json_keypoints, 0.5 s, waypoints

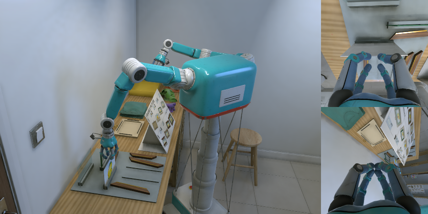R 491 144 397, -13 57 -81, -81 41 41, 5, tips 0 -9 124, 9 0 123, 0 9 123, -9 0 123. L 26 701 166, -1 0 -100, 100 4 -1, 25, tips 0 19 123, 19 0 123, 0 -19 123, -19 0 123. Base. Camera -1107 1143 1079, 74 -49 -46, -54 -84 4
{"right": {"points": [506.2, 75.4, 495.0, 501.1, 138.5, 392.2, 480.5, 148.8, 402.7], "thumb": [0.0, -9.5, 123.6], "index": [9.0, 0.0, 123.0], "middle": [0.0, 9.3, 123.2], "ring": [-9.0, 0.0, 123.0]}, "left": {"points": [26.5, 701.4, 286.0, 48.0, 702.3, 165.8, 3.4, 700.6, 166.1], "thumb": [0.0, 18.9, 123.3], "index": [19.1, 0.0, 123.2], "middle": [0.0, -19.1, 123.2], "ring": [-19.1, 0.0, 123.1]}, "base": [0.0, 0.0, 0.000]}

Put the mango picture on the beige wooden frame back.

{"right": {"points": [506.1, 75.8, 495.1, 500.5, 139.1, 392.6, 480.9, 148.9, 402.6], "thumb": [0.0, -9.1, 123.0], "index": [9.2, 0.0, 123.1], "middle": [0.0, 8.7, 122.9], "ring": [-9.2, 0.0, 123.1]}, "left": {"points": [26.0, 703.8, 260.5, 42.5, 704.4, 140.4, 7.9, 703.2, 140.6], "thumb": [0.0, 13.9, 123.3], "index": [14.6, 0.0, 123.2], "middle": [0.0, -14.6, 123.1], "ring": [-14.6, 0.0, 123.1]}, "base": [-0.1, 0.0, 0.000]}
